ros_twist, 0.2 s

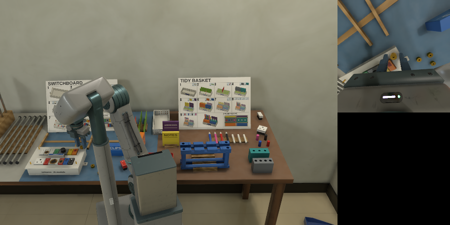R 456 242 75, 1 0 -100, -68 -73 0, 32. Base. Camera -884 161 1064, 81 -24 -54, -30 -95 -2

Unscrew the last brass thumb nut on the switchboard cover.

twist: {linear: {x: 0.001, y: 0.002, z: -0.009}, angular: {x: 0.03, y: 0.03, z: -2.22}}
gripper: {position: 0.032}
cmd_vel: {linear: {x: 0.000, y: 0.000}, angular: {z: 0.00}}
